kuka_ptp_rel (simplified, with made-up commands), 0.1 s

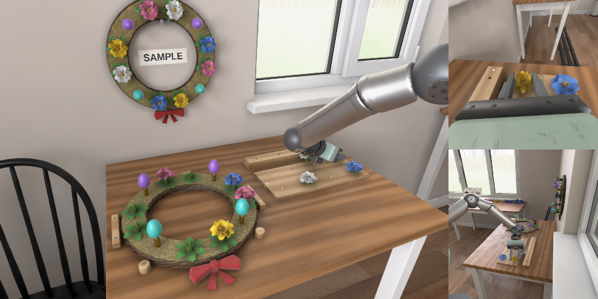R joints -13 57 -30 85 -35 71 -51, 534 -240 33, -43 -77 -47, -87 49 0, 37. Torso joints 409. Base. Camera 483 645 454, 42 -79 -45, -88 -47 0

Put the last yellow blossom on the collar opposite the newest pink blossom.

GRIP(37.5)
